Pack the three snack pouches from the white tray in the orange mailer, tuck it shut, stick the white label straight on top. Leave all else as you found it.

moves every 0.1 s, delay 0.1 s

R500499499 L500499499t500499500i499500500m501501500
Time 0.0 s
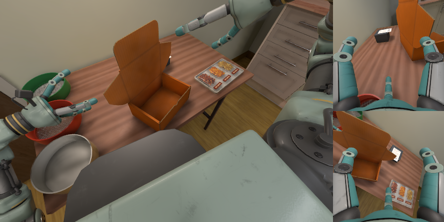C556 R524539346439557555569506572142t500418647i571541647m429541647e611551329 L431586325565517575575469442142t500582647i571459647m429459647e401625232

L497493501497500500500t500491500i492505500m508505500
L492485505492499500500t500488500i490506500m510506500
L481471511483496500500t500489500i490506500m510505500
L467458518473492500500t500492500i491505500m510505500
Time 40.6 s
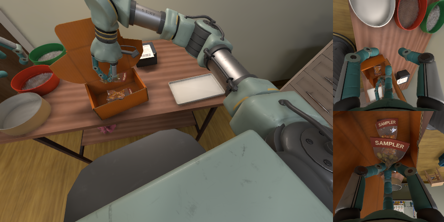C556 R445589350470595493471484406006t500485646i509504647m492503648e530554351 L388560334486594532428469561051t500534647i529483647m471483646e371536257

R501515499
R501530499
R501540500
R502541500
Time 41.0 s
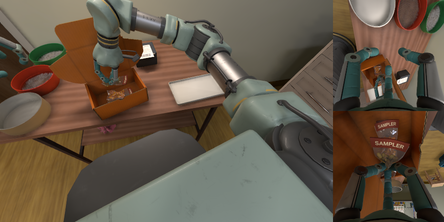C556 R445597350470595493471484406006t500485646i509504647m492503648e531559351 L388560334486594532428469561051t500534647i529483647m471483646e371536257

R502535500
R502526499
R501518498e498517497
R501511499
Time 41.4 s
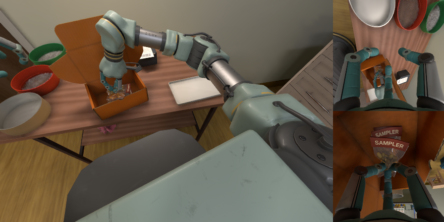C556 R446607351470595493471484406006t500485646i509504647m492503648e532566350 L388560334486594532428469561051t500534647i529483647m471483646e371536257

hold
R501501499
hold
hold
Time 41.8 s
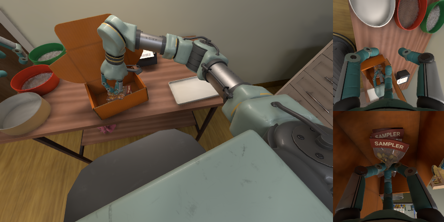C556 R445608351470595493471484406006t500485646i509504647m492503648e532568350 L388560334486594532428469561051t500534647i529483647m471483646e371535257

hold
R502498500t500499500i497499498m504500497
R502497500t500489501i510506500m491507499
R503497500t500482501i519512500m481513499
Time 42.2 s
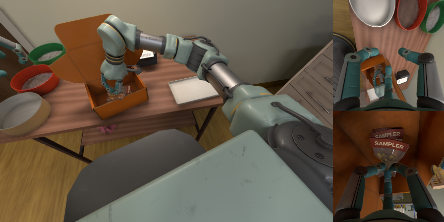C556 R446608351470595493471484406011t500482646i510505646m490505647e532568350 L388560334486594532428469561051t500534647i529483647m471483646e371535257

R503496500t500483500i520512500m479513499
R503496499t500491500m485509500
R503494499m493504500
R502492499i502501500
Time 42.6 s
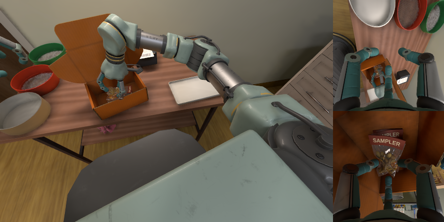C556 R446607351470595493471484406051t500466647i529517646m471517646e533567350 L388560334486594532428469561051t500534647i529483647m471483646e371535257

R502488500
R503483500500499500500
R504472500501499500500
R507459502502498500500
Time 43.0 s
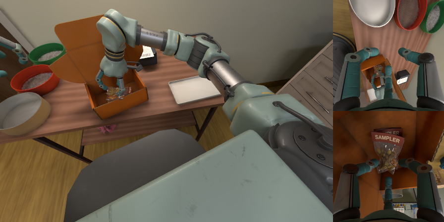C556 R447602351470595493471484406052t500466647i530517646m471517646e533564351 L388560334486594532428469561051t500534647i529483647m471483646e371535257

R519447507506495499500
R533441514510491497500
R549442521514487496500
R559447527517484495500 L503499500
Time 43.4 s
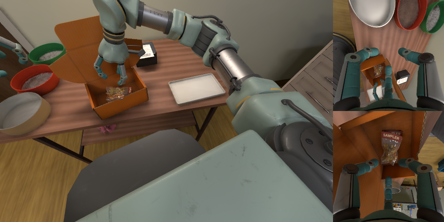C556 R455586355472596500478493403052t500466647i530517646m470517646e538550353 L388560334486594532428469561051t500534647i529483647m471483646e371535257

R562455536520481495500 L508503503
R560461545521480494500 L515508507
R550470555521480493500 L525517513e509507518
R540478561520481492500 L533523518e512509523
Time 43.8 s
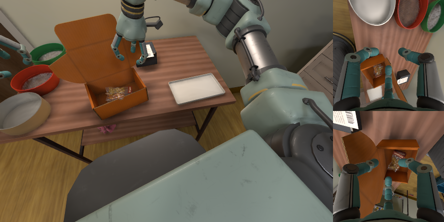C556 R473573368476596516499516401052t500466647i530517646m470517646e554537352 L392563336486594532428469561051t500534647i529483647m471483646e372537259

R527487556516484493500 L533524519500501500500e513510524
R517493545512488494500 L528520515e512508521
R508497527508493496500 L518512509e508507514
R503498513
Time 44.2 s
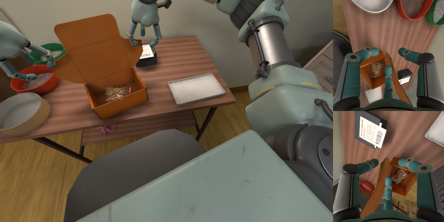C556 R480570384479594526515529406052t500466647i530517646m470517646e558533351 L401570341486594532428469562051t500534647i529483647m471483646e375539265

hold
L501499499500500500500
L501499499
hold
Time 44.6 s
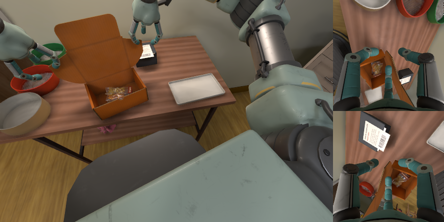C556 R480570386480594528517531406052t500466647i530517646m470517646e558533351 L402570341487594532428469562051t500534647i529483647m471483646e376539266

hold
hold
R500499498
hold
R500499498
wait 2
R495505496 L505505502
R490512493 L511513505
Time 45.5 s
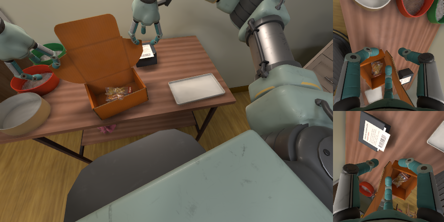C556 R480570385480594528516531406052t500466647i530517646m470517646e558533351 L402570341486594532428469562051t500534647i529483647m471483646e376539266

R483521489 L518522508
R480525487499502501500 L521526510500498500500
R482520487497511504500 L519519509502489497500e509509513
R486510489496521507500 L516510506503479493500
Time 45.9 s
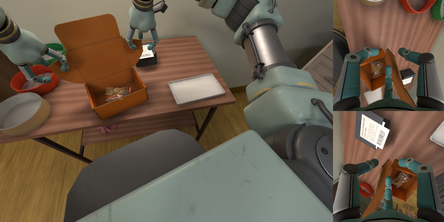C556 R475577382480594527515531406052t500466647i530517646m470517646e554537352 L407577344486594531427469561051t500534647i529483647m471483646e379544270

R491502490494530509500 L512501503505470490500e505500506
R494497490494533511500 L511497501507467489500e504499505
R496497490495534513500 L510497498509466489500e502500503
R498497490497534515500e501518502 L510497496512466490500e499503499
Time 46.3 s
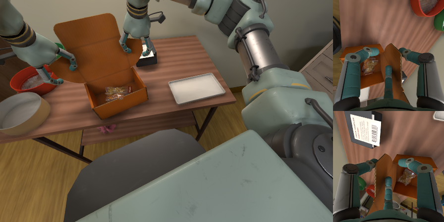C556 R472578380479594528484525405052t500466647i530517646m470517646e552540352 L411578345486594532410474535051t500534647i529483647m471483646e380543272

R499497488499533517500 L511497495514467490500e497504497
R499497488499532519500 L511497494516467490500e496502495
R499496488498531521500 L511496495517468488500e495498493
R499496488496531522500m498498500e509520500 L511496495517469486500m497502501e494499492
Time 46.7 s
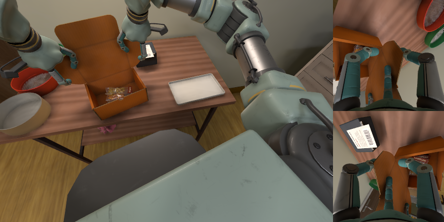C556 R471578376473590535448517417052t500466647i530517646m472519646e554547353 L414578345483590540402482498051t500534647i529483647m473482646e379543270

R499495489494530523500e510514501 L510494495517470483500e494504492
R498494488492529523500m497497501e509516499 L510494495516471481500m496502501e494510493
R498494488490528524500t500501500e508517499 L511494495516472479500m495503500e495511494
R497493487488527524500m496497501e509517499 L512494495515472477500t500499499
